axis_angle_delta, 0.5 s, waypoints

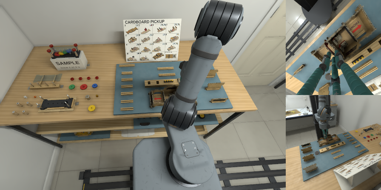R 457 -104 110, 1 1 -100, 0 100 1, 16. Base. Camera 10 165 775, 54 -3 -84, -6 -100 0

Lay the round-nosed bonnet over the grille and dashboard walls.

position: 0.0 0.0 1.5; rotation: 0.03 0.44 0.90 0.5
